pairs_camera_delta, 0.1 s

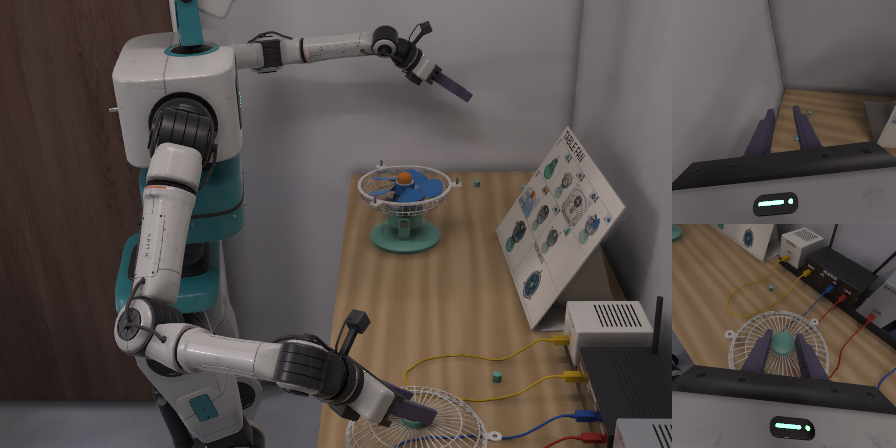R 120 277 1222, 64 35 68, 60 34 -73, 43. L 328 -337 2077, 80 42 42, 23 43 -87, 34. Base. Camera 917, -5 -89 -45

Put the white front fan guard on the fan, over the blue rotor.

R: position x=+1 y=-13 z=+12 rotation rx=+0.0 ry=+0.1 rz=+0.0 grip=-12 | L: position x=+0 y=+0 z=+0 | base forward=+0 left=+0 turn_left=+0.0
